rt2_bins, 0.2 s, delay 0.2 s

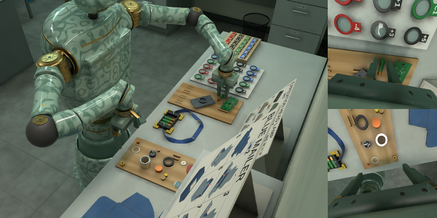R 350 -214 130, -1 0 -100, 1 -100 0, 110. L 538 295 27, 0 0 -100, 100 -9 0, 26. Base. Camera 898 -881 1049, -37 63 -68, 87 49 -2

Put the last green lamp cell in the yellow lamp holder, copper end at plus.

0 128 128 128 128 128 128 0 128 128 131 128 128 128 241 128 128 128
